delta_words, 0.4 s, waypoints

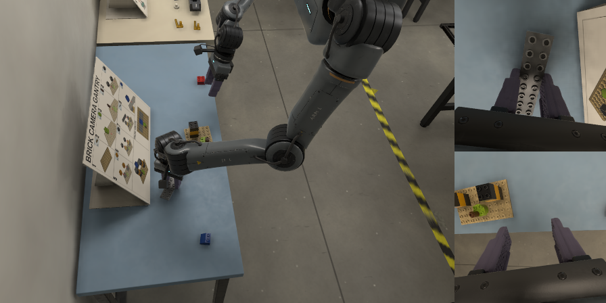R 13 984 977, -27 95 -18, -25 12 96, 60. L -103 1096 640, -1 100 0, -94 0 34, 31. Base. Camera 1127, 6 82 58, 100 -7 0

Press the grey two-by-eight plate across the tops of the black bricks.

R right 0 L right 23 up 61 away 54 ccw 10 close 11 B500500500
